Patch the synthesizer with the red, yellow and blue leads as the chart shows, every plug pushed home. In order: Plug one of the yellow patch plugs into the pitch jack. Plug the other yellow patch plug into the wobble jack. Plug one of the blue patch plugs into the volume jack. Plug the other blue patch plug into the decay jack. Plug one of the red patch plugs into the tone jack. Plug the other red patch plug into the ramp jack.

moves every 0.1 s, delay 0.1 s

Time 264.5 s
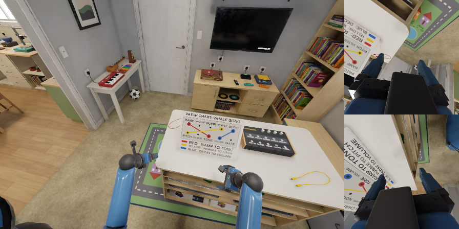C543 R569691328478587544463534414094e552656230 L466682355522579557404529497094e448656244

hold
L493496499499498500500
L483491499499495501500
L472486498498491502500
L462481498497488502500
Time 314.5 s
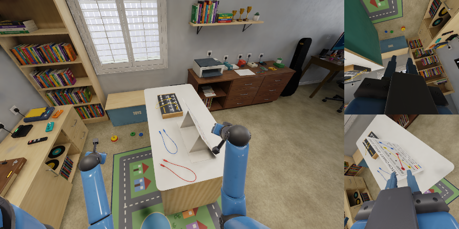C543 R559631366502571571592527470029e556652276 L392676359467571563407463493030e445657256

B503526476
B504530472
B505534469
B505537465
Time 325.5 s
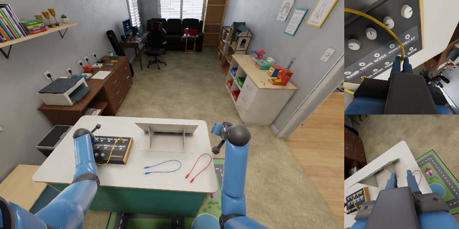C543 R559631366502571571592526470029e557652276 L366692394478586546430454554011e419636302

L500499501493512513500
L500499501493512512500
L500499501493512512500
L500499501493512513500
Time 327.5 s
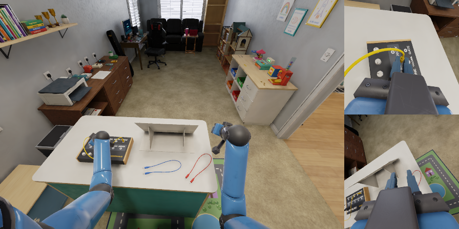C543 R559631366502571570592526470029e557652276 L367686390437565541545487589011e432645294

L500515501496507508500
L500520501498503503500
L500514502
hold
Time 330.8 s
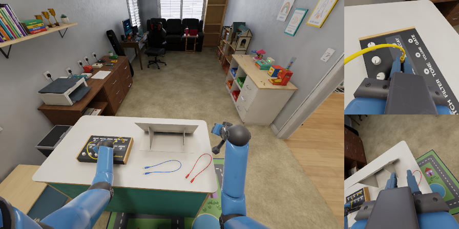C543 R560631366502571570592526470029e557652276 L367703390437565542555499583011e432643296

hold
hold
hold
hold
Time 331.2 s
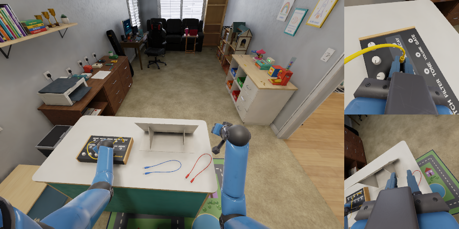C543 R560631366502571570592526470029e557652276 L367703389437565542555500583021e431643297

hold
hold
hold
hold
L509498496
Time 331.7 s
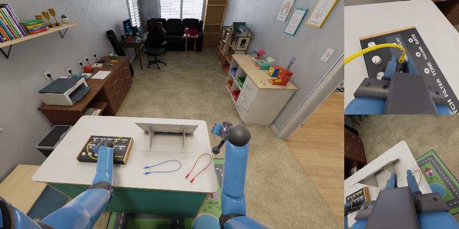C543 R559631366502571570592526470029e557652276 L367703390437565542555500583030e431643297

L520491489
L529482485497502501500
L532472485493504502500
L531470488489507502500
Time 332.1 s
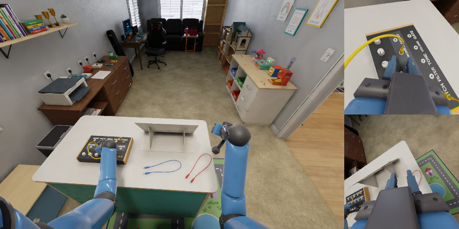C543 R560631366502571570592526470029e557652276 L375698385437565542556502583030e437648288

L527472492486510502500
L524475494485511502500
L523478495484511502500
L522482495484511502500
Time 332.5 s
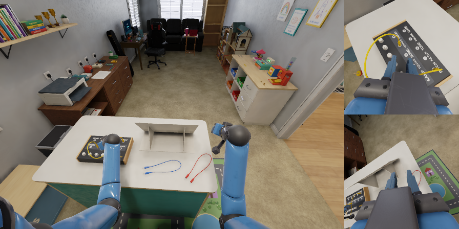C543 R559631366502571571592526470029e557652276 L389683379441572536568521570030e441651284

L522487496484511502500
L523492496484511502500
L520496497486510501500
L512500499491506500500
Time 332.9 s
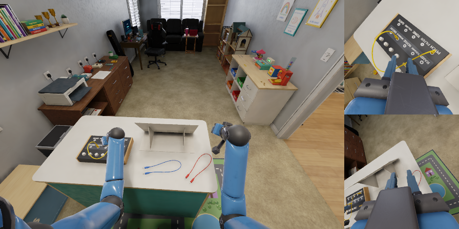C543 R559631366502571571592526470029e557652276 L397677377444577530577536553030e443650286

hold
L500502502
hold
hold
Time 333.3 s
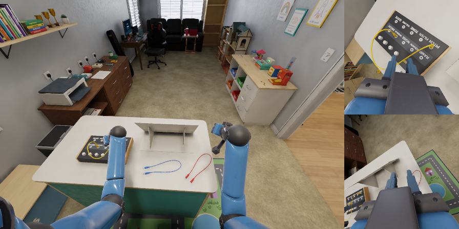C543 R560631366502571570592526470029e557652276 L400676376445579526579540546030e444650287

hold
L501502502
hold
hold
L500502502
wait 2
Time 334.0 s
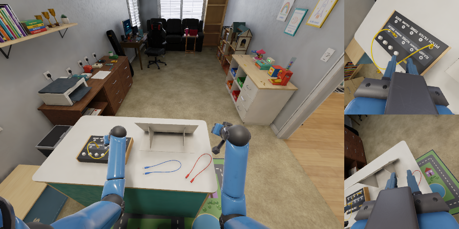C543 R559631366502571570592526470029e557652276 L401676376445579526579540546030e444650287

L510503500493505501500
L519504498487510502500
L522506498485511502500
L523508498485511501500
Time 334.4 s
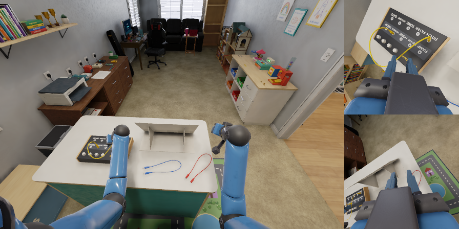C543 R560631366502571571592526470029e557652276 L406677375446581522582546533030e445649288

L522510498485512501500
L522511498485512501500
L522512497486512501500
L522512497486512501500
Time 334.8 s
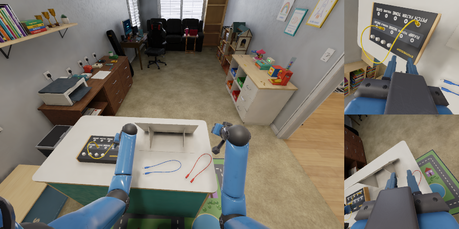C543 R559631366502571570592526470029e557652276 L416680373447584512585552506030e448648291

L523513497486512501500
L523514498486512502500
L523515498486512502500
L523515498486513501500
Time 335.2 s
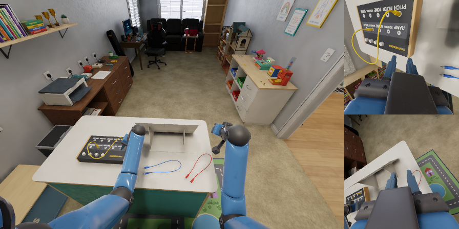C543 R559631366502571571592526470029e557652276 L426686371447584504582553479030e451647293

L523514497486513501500
L522514497486513501500
L523515497486513501500
L523515497487513500500
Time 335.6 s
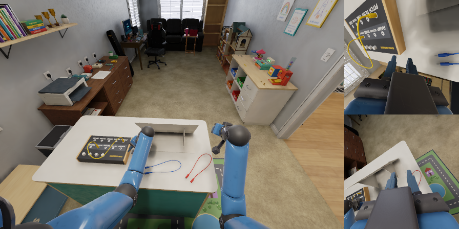C543 R559631366502571571592526470029e557652276 L436691369445584497574547452030e455646295

L523515497487513500500
L523515497487513501500
L523515497487514501500
L523514496487514500500
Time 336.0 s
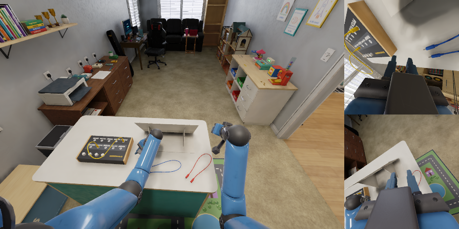C543 R559631366502571570592526470029e557652276 L446697367443582491561536430030e460644298

L524512497488513500500
L524512497488514500500
L523512496488514500500
L523511496488514500500
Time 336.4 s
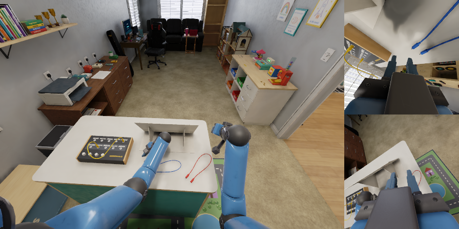C543 R559631366502571570592526470029e557652276 L457701364440579489544521413030e465641300

L524510496488514500500
L523509497488514500500
L518507499491511500500
L513506500494507500500
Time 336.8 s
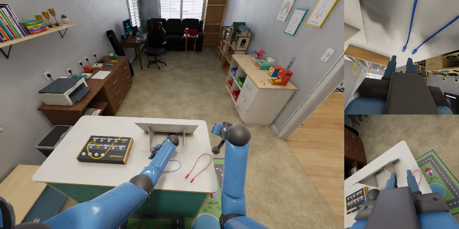C543 R559631366502571571592526470029e557652276 L466704361437577488524504403030e471639302

L507505501497504500500
hold
hold
L501503503
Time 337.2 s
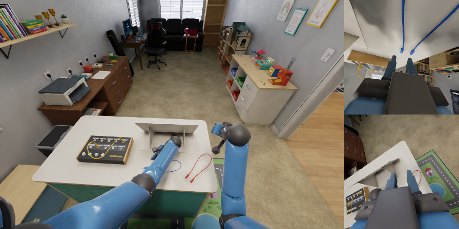C543 R559631366502571571592526470029e557652276 L469705360437576488519500402030e473638302

hold
hold
L489515501
L477526498499499500500
L475529498
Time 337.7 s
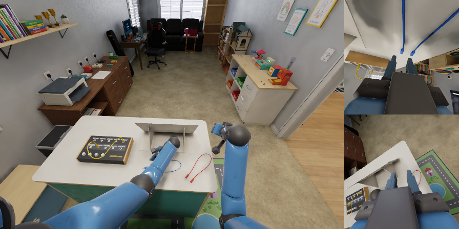C543 R559631366502571571592527470029e557652276 L465708360437576487520500402030e472638302

L481527501
L490523502
L497516503
L501510504
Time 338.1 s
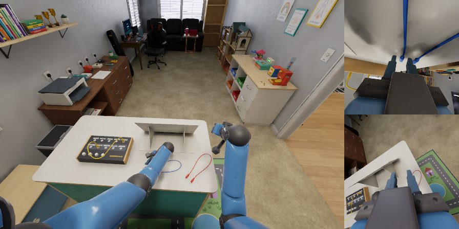C543 R560631366502571570592526470029e557652276 L458717358437576487520499402030e469639302

hold
L501507504500500499500
hold
hold
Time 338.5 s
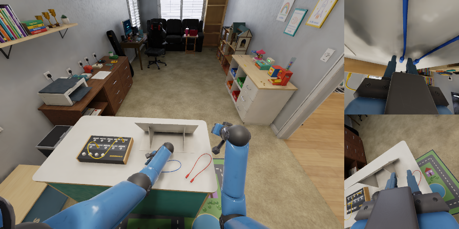C543 R559631366502571571592527471029e557652276 L457718359437576487520500402029e469638304

L501507504500500499471
hold
hold
hold
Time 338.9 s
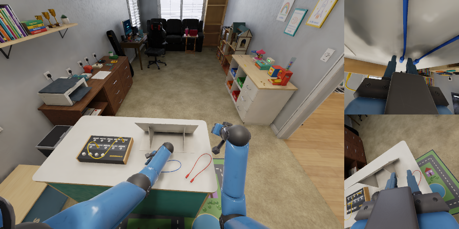C543 R559631366502571571592527471029e557652276 L457718359437577487520500402029e468639303

hold
L501507504
hold
hold
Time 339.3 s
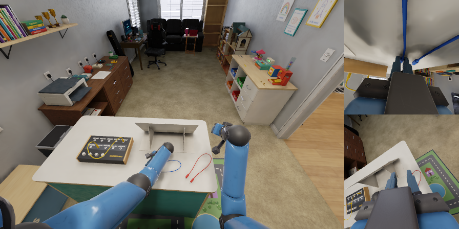C543 R559631366502571571592527471029e557652276 L458718358437577487520500402010e469639303

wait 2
L499494504501500500500
L496481505502498500500
L488476508506493499500
L481478511511489498500
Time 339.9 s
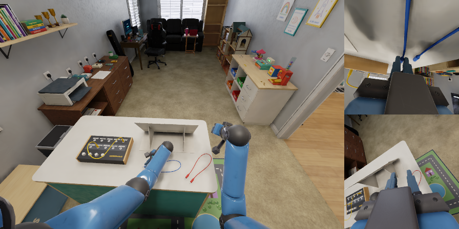C543 R559631366502571570592526470029e557652276 L457713359438577488521502402010e467641299

L477482512513488498500
L477485512514487498500
L478487513514487498500
L478488514514488498500
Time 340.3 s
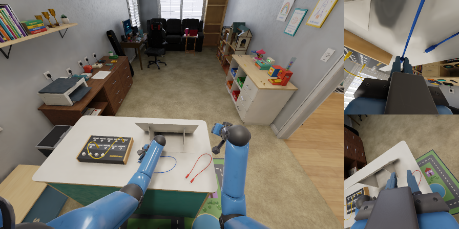C543 R560631366502571571592527471029e557652276 L448703363443582492539519410010e460645295

L477489513514488498500
L477490513514488498500
L477490513513488497500
L477490513513488497500
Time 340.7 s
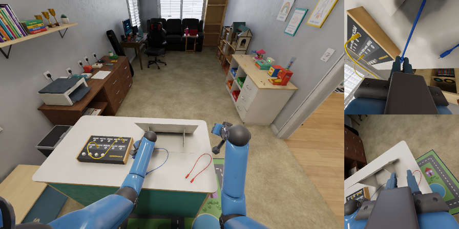C543 R559631366502571570592527471029e557652276 L437697368447585500556535425010e455647292

L477490513514488498500
L477490512514488498500
L476490513514488497500
L476491513514488497500
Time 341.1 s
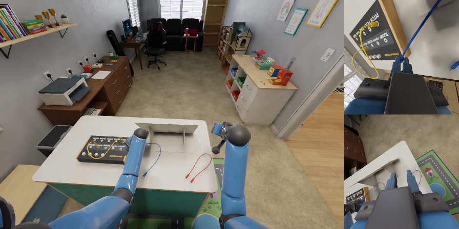C543 R559631366502571570592526471029e557652276 L427692372450586508570546445010e451648291

L477491513514488498500
L477491513514488498500
L476491513514488497500
L476492514515489497500
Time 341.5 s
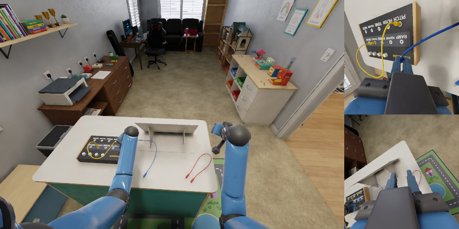C543 R559631366502571571592526471029e557652276 L416687377451585518580552470010e447648291

L477492514515489497500
L477493514514489497500
L476494515514488497500
L476495516515488497500
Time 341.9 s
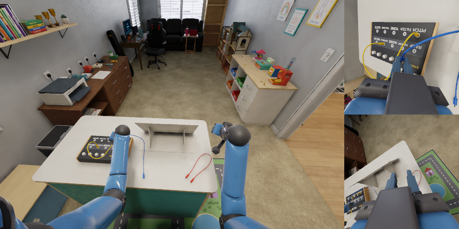C543 R559631366502571571592526471029e557652276 L406682383451583528586551497010e444648291

L477495516515489497500
L476496516514489497500
L476497516514489497500
L476497516515489497500
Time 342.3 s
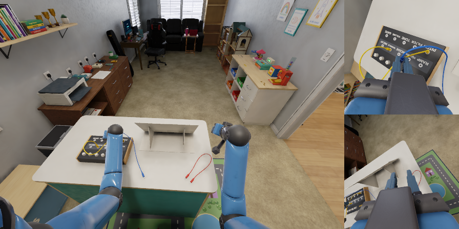C543 R559631366502571571592526470029e557652276 L395679389449578537586545523011e440647293

L477498516515489497500
L476499516515489496500
L476501516515489496500
L477504516515489496500
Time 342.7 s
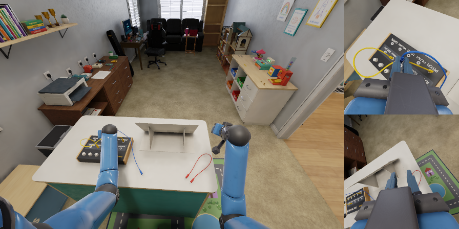C543 R559631366502571571592526470029e557652276 L384678395446571545582532547011e437645295

L477507516515490496500
L477512515514490495500
L477519514514490494500
L479526513514491495500
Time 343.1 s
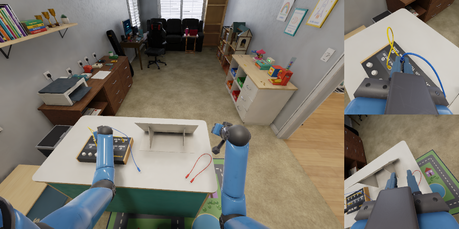C543 R559631366502571571592526471029e557652276 L374680401443564551575514565011e433642299

L487529510509494497500
L495527505
L499517503501500499500
hold
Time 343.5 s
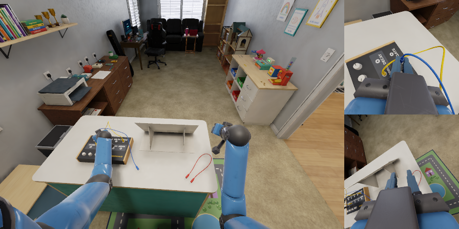C543 R560631366502571570592526470029e557652276 L368690404442560555569501573010e430639302

hold
L500504503
hold
hold
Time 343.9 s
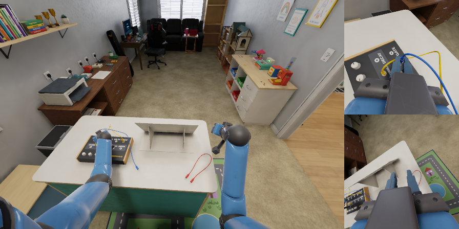C543 R559631366502571571592526470029e557652276 L368691405442560555569500572010e429639303

hold
hold
hold
hold
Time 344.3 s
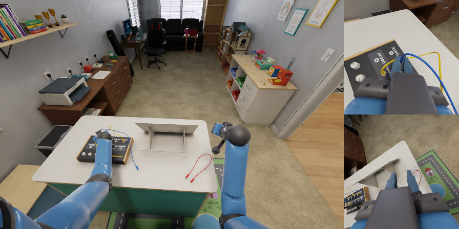C543 R559631366502571570592526470029e557652276 L368691404442560555569500572010e430639302

hold
hold
L499505503
L498513503
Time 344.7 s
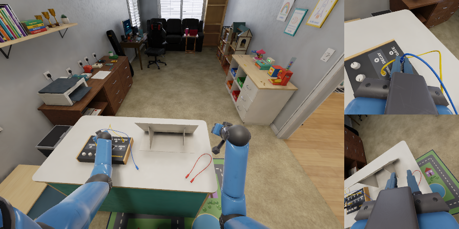C543 R559631366502571571592526470029e557652276 L368691405442560555569500572010e429639303

L498521503
L498521504
L498517504
L499514504
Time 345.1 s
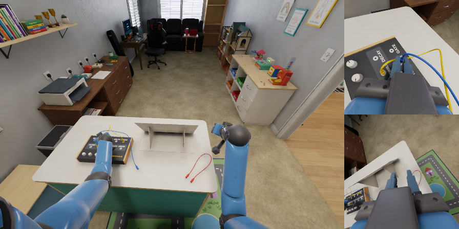C543 R559631366502571571592526470029e557652276 L368697405442560555569500572010e428637305

L499511504
L499510504
L499512504
hold
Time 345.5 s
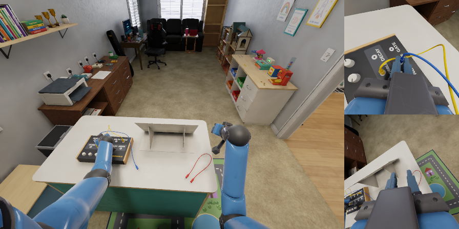C543 R559631366502571571592527471029e557652276 L368700405442560556569500572010e428636307

L499510504
hold
hold
hold
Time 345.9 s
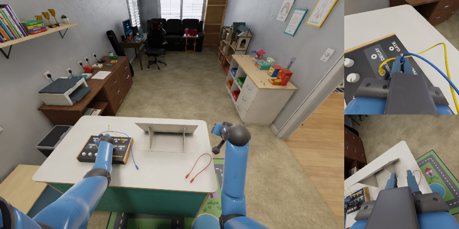C543 R559631366502571571592527471029e557652276 L368701405442559556569500572010e427635307

hold
L499512504
L499517505
L499520505498500498500
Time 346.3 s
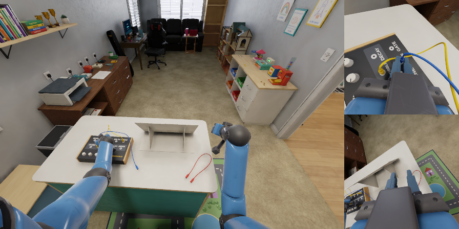C543 R559631366502571571592527471029e557652276 L368701405442559556569500572010e427635308

L498521505496500497500
L497521506495499495500
L497518506494499494500
L498512505496500496500
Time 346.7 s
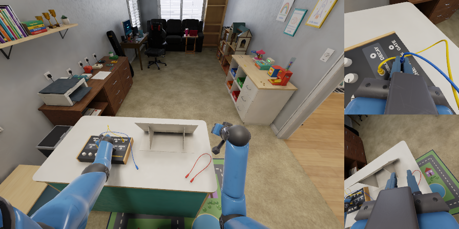C542 R559631366502571571592527471029e556652277 L367703406443561554569500573011e426632312

L499508504499500499500
L499506504
hold
hold
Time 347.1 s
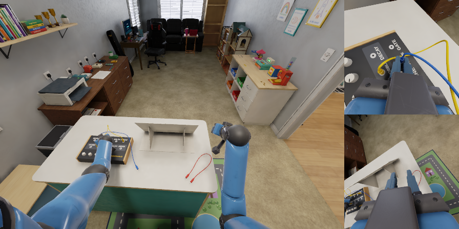C543 R560631366502571570592526470029e557652276 L368702405444564553569500573011e427633309

hold
L499506505499500500519
hold
hold
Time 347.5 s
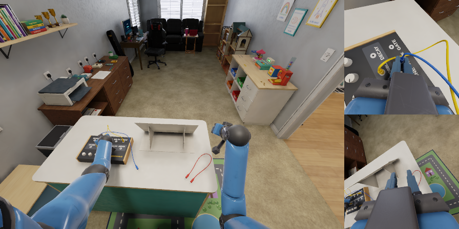C543 R559631366502571571592526470029e557652276 L368702405444564553569500572010e426633309

hold
L498505505
hold
hold
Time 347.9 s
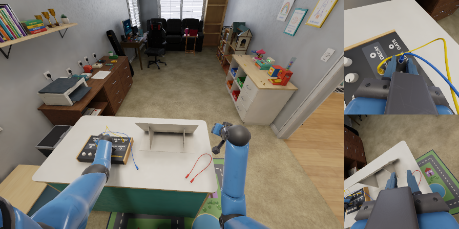C543 R559631366502571571592526470029e557652276 L368703405445564553569500572029e426633309

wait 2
L508500496
L517493486500499500500
L524483478498499498500
L527472474495499495500
